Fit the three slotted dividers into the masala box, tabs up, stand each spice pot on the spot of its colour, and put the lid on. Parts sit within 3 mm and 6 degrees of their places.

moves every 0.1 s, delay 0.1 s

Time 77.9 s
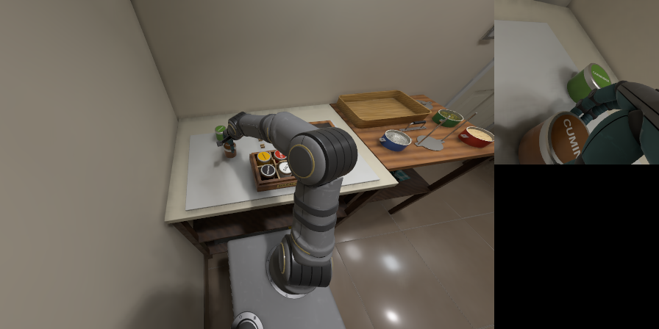C550 R477629385501600500457500590053t513506604i520571605m505572605e528551300

Rm500498500
Rt500507500i500497500m500498500
Rt501515499i500494500m500496499
Rt502519499i499491500m500493499
R501498500
R502490500t501518498i499490499m500491498
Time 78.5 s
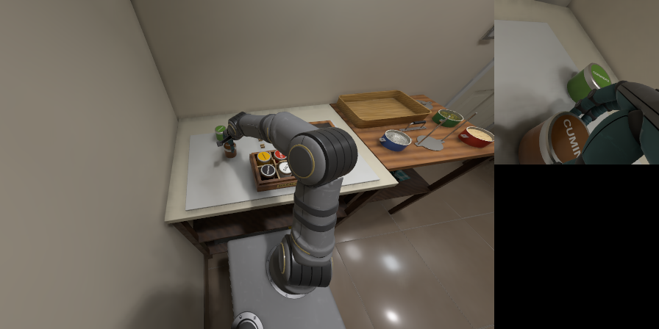C550 R477629385501600500457500590050t513508605i520571605m505571605e528551300

R505480499
R516467495500501501500
R530459489m500492499
R545459482499502500500
R555464478
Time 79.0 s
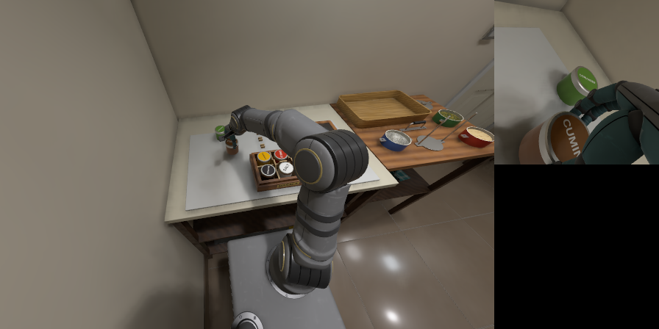C551 R483619383500600500458499591050t513508605i520570605m505571605e531547291

R561472475499502500500
R565477474500502500500
R567483473500502500500
R568486473500502500500
R569490473500502500500
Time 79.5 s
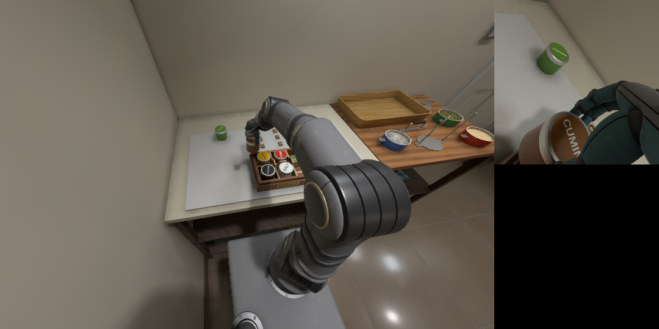C550 R508608373500600500461500592050t513508605i520570605m505571605e526544272

R569493473499502500500
R569496473499503500500
R569499473
R567504474
R563508475500502499500
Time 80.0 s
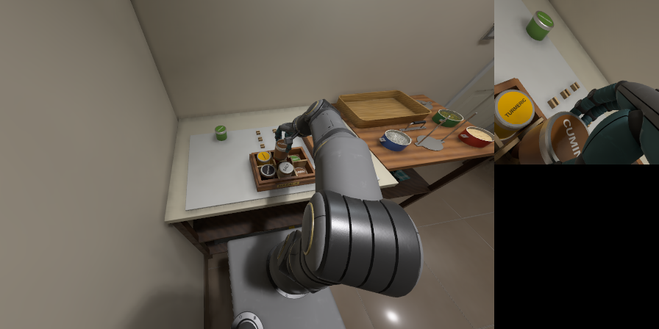C550 R536606362500600500464500593050t513508605i520570605m505571605e525545265

R549512481
R534513487
R518511493499501500500
hold
hold
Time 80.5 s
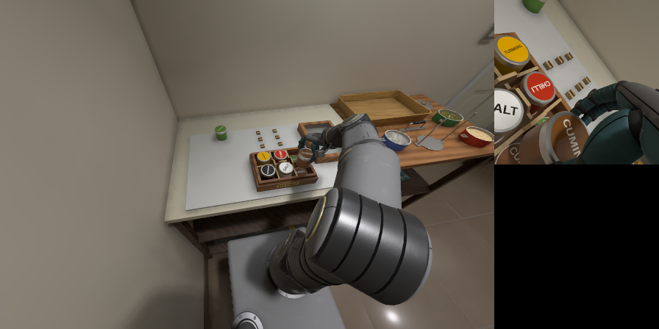C550 R552611355500600500465500594050t513508605i520570605m505571605e526544266

hold
hold
R500505501
R500512501
R500522501
R501528500
